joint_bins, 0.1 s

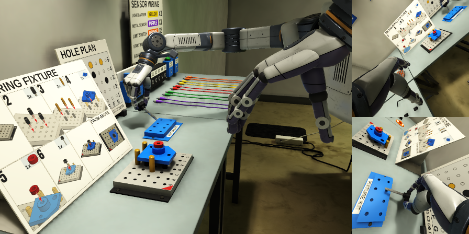R joints 73 60 -73 81 102 -60 -35, 612 -338 87, -1 0 -100, 66 75 -1, 17, tips 15 24 124, 15 68 125, 7 45 62, -10 43 56, -22 41 51. L joints 45 101 -26 128 107 -63 4, 397 338 253, 0 0 -100, -87 50 0, 96, tips 15 12 123, 21 -106 124, 4 -106 125, -13 -107 122, -28 -104 102. Torso joints 680. Base. Camera 574 743 415, -7 -94 -33, -100 8 -1

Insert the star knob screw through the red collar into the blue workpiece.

131 128 124 150 99 133 155 7 128 128 128 128 128 128 128 128 128 128 128 128 128 128 128 128 128 128 128 128 128 128 255 128 128 128 128 128 128 128 128 128 128 128 128 128 128 128 128 128 128 128
